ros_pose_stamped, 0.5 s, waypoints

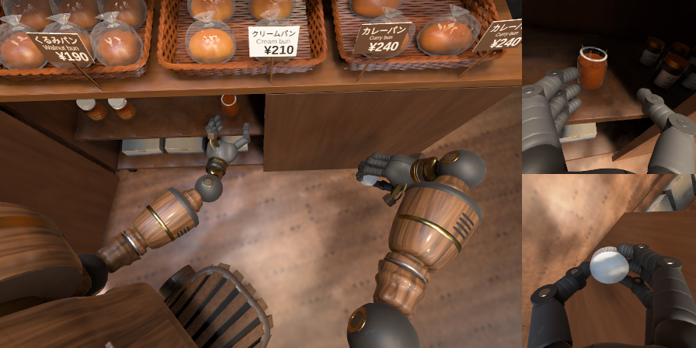R 667 7 541, -13 40 -91, -15 90 41, 42, tips 0 -30 144, 23 19 146, 0 30 146, -23 19 146. L 512 410 458, 80 55 -26, 59 -79 16, 74, tips 0 46 144, 23 -45 147, 0 -45 147, -23 -45 146. Camera 311 55 1254, 19 21 -96, 74 -68 0
right_pose: {position: {x: 0.6670, y: 0.0070, z: 0.5412}, orientation: {x: 0.088, y: -0.973, z: -0.208, w: 0.049}}
right_gripper: {position: 0.0418}
right_thumb: {thumb_x: 0.0000, thumb_y: -0.0296, thumb_z: 0.1438}
right_index: {index_x: 0.0230, index_y: 0.0190, index_z: 0.1460}
right_middle: {middle_x: 0.0000, middle_y: 0.0298, middle_z: 0.1460}
right_ring: {ring_x: -0.0230, ring_y: 0.0186, ring_z: 0.1458}
left_pose: {position: {x: 0.5123, y: 0.4098, z: 0.4578}, orientation: {x: -0.738, y: -0.296, z: -0.592, w: 0.132}}
left_gripper: {position: 0.0739}
left_thumb: {thumb_x: 0.0000, thumb_y: 0.0463, thumb_z: 0.1444}
left_index: {index_x: 0.0230, index_y: -0.0453, index_z: 0.1465}
left_middle: {middle_x: 0.0000, middle_y: -0.0453, middle_z: 0.1465}
left_ring: {ring_x: -0.0230, ring_y: -0.0453, ring_z: 0.1464}

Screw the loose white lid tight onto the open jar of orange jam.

right_pose: {position: {x: 0.6846, y: -0.0252, z: 0.5469}, orientation: {x: 0.201, y: -0.977, z: -0.066, w: 0.010}}
right_gripper: {position: 0.0271}
right_thumb: {thumb_x: 0.0000, thumb_y: 0.0017, thumb_z: 0.1306}
right_index: {index_x: 0.0230, index_y: 0.0005, index_z: 0.1391}
right_middle: {middle_x: 0.0000, middle_y: 0.0100, middle_z: 0.1409}
right_ring: {ring_x: -0.0230, ring_y: 0.0011, ring_z: 0.1390}
left_pose: {position: {x: 0.5286, y: 0.4364, z: 0.4362}, orientation: {x: -0.687, y: -0.372, z: -0.557, w: 0.281}}
left_gripper: {position: 0.0746}
left_thumb: {thumb_x: 0.0000, thumb_y: 0.0467, thumb_z: 0.1444}
left_index: {index_x: 0.0230, index_y: -0.0453, index_z: 0.1464}
left_middle: {middle_x: 0.0000, middle_y: -0.0453, middle_z: 0.1464}
left_ring: {ring_x: -0.0230, ring_y: -0.0455, ring_z: 0.1464}
